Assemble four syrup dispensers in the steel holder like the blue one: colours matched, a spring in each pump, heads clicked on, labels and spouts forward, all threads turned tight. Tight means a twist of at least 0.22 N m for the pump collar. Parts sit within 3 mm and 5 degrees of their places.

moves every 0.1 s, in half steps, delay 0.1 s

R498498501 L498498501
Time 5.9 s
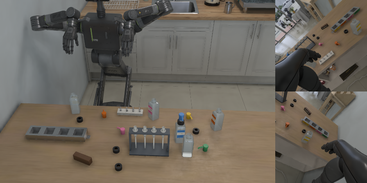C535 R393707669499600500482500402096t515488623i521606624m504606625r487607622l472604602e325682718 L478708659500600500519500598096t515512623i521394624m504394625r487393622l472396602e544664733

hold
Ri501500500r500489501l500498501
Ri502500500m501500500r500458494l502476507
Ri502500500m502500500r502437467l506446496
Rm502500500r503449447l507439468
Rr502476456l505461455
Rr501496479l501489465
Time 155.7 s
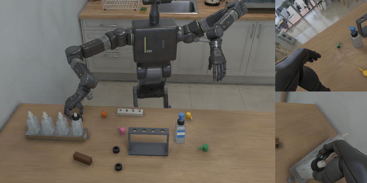C535 R411748545500600502414501449034t516519625i525568626m506568626r490543556l478542551e399697630 L600708584500600500493500600096t515512623i521394624m504394625r487393622l472396602e648647669

R501498502497386499500t500496500i500508500m500507500r500498504l500499504e457488580
R500496500497394499500t500498500i499506500r500499504l500499503
R502496499497404499500t499501500r500498507l501498506
R502498499499412498500t499503500l500500503
R499498498499416498500r500500503l500500503
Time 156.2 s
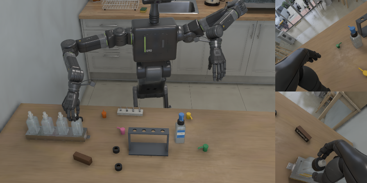C535 R411748545499600501490501400042t515517625i524575626m506575626r490541563l478540556e392695645 L600708584500600500493500600096t515512623i521394624m504394625r487393622l472396602e648646669

R499496498499420498500r500500502l500500502
R502496499499420498500r500500502
R502498499499420498500
R502498499497418499500r500500502l501500501e518510457
R503498501497410499500
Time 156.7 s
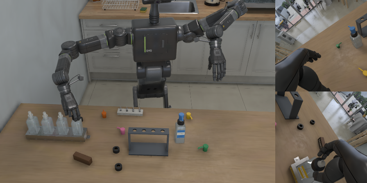C535 R411748545500600501554501416041t515519625i524575626m506575626r490541565l478540558e393697642 L600708584500600500493500600096t515512623i521394624m504394625r487393622l472396602e648646669

R503496501500402500500
R504496501499422498500l500499501
R506498500500462500500
hold
hold
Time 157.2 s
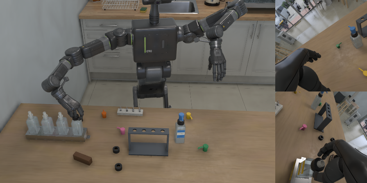C535 R411748544500600500592500461041t515519625i524575626m506575626r490541566l479539560e402699626 L600708583500600500493500600096t515512623i521394624m504394625r487393622l472396602e648647669

hold
hold
Rt500504500i500495500m500496500
R500498500500502500500t500506500i500493500m500494500
Ri500493500
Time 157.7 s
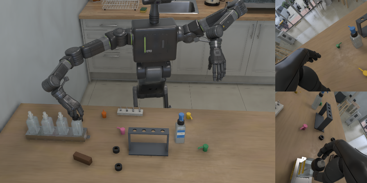C535 R411748545500600500592500460035t515522625i524571626m506572626r490541566l479539560e402699626 L600708584500600500493500600096t515512623i521394624m504394625r487393622l472396602e648647669

R501498502500502500500t500505500i500493500m500494500
R501498504500502500500t500500499i500498499m500494499
R501498504500510500500t500503499i499496499m500499499
R501498502500546500500t501511498i499494499m500498499r500500499l500501499e468490546
R498498501501584502500t502518496i499492498m500496498r500500497l501500497
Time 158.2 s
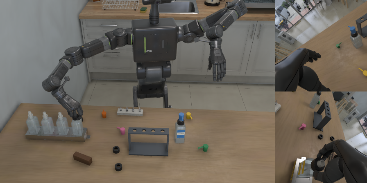C535 R411748545500600501588500453032t514521624i524568626m506568625r490541566l479539560e401699627 L600708583500600500493500600096t515512623i521394624m504394625r487393622l472396602e648647669

R499496503498594501500t503521495i499490497m500492497
R501496504498588501500r500500497l501500497
R503496501498582501500r500500497l501500497
R502498499500580500500
R503498501500580500500r500500497l500500498
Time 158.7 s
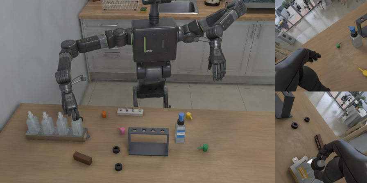C535 R411748545499600500529500404029t514523624i525567626m506568625r490540562l479539555e392696644 L600708584500600500493500600096t515512623i521394624m504394625r487393622l472396602e648647669

R501498502500582500500
R500498500500586500500t504519495r500500497l500501498
R500498500500590500500
R500498500500600500500
R500498500501610502500r499501498l500501499
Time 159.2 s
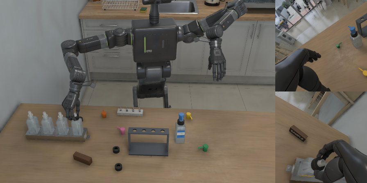C535 R410748545501600500445501417029t514523624i525568626m506568625r491540558l479540553e394696640 L600708584500600500493500600096t515512623i521394624m504394625r487393622l472396602e648647669

R503498501501614502500
R503498501501614502500e554506414
R503498501503614501500r500501499l500501499
R503496501503614501500
R503498503502580499500
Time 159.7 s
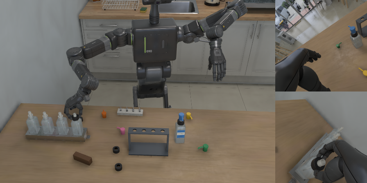C535 R410748545500600499400500495029t514524624i525568626m506568625r490542557l478541551e405698623 L600708584500600500493500600096t515512623i521394624m504394625r487393622l472396602e648647669

R504498505502536499500t504519496r500502499
hold
hold
R499498503
hold
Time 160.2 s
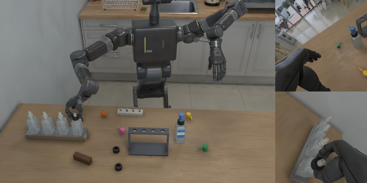C535 R411748545500600500402500521029t515524625i525568626m506567625r490543556l478542551e411700615 L600708584500600500493500600096t515512623i521394624m504394625r487393622l472396602e648647669

hold
R498498501
hold
hold
Rt503517496m500493498
R501498502500492500500t501508498i499495499m500497499
